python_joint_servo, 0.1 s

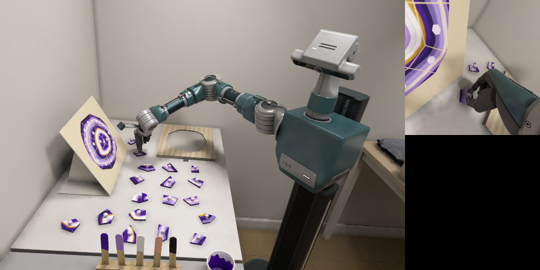R joints 72 94 -93 95 53 -83 115, 348 -629 829, 0 0 -100, -26 -97 0, 3, tips 15 34 125, 16 60 126, 6 44 74, -10 40 66, -21 39 60. Torso joints 637. Base. Camera 805 391 1512, -55 -69 -47, -81 58 10
arm.servo_j([1.262, 1.633, -1.616, 1.654, 0.931, -1.451, 2.007])
arm.gripper.move(0.003)
arm.move_thumb(0.015, 0.034, 0.125)
arm.move_index(0.016, 0.060, 0.126)
arm.move_middle(0.006, 0.044, 0.074)
arm.move_ring(-0.010, 0.040, 0.066)
arm.move_little(-0.021, 0.039, 0.060)
torso.move(0.637)
base.move(0.000, 0.000, 0.000)

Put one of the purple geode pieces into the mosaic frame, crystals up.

arm.servo_j([1.253, 1.624, -1.623, 1.645, 0.929, -1.438, 2.017])
arm.gripper.move(0.000)
arm.move_thumb(0.015, 0.035, 0.125)
arm.move_index(0.015, 0.057, 0.125)
arm.move_little(-0.021, 0.039, 0.059)
